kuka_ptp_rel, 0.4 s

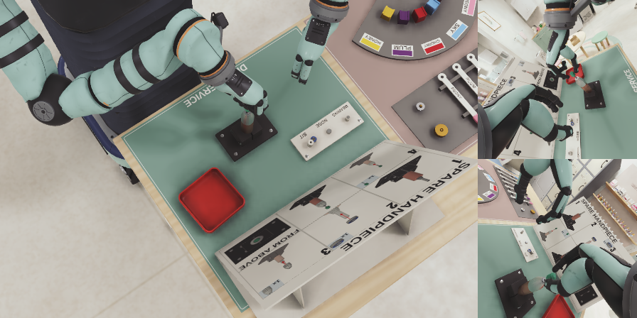R joints 55 12 -40 102 56 -113 77, 496 44 155, 5 1 -100, 93 37 6, 8, tips 13 25 104, 13 54 104, 5 37 62. L joints 57 63 -43 110 101 -74 21, 494 168 185, 0 0 -100, -59 80 0, 36, tips 12 -15 104, 20 -63 106, 5 -63 105. Torso joints 258. Base. Camera 835 -232 1234, -24 18 -95, 58 82 1

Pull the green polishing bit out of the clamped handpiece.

R: PTP_REL {A1 -0.30, A2 0.13, A3 -0.20, A4 0.04, A5 -0.39, A6 0.47, A7 -0.19}
R: GRIP(13.8)
L: PTP_REL {A1 1.18, A2 -2.46, A3 0.83, A4 -6.52, A5 9.41, A6 -2.98, A7 -15.11}
L: GRIP(36.3)
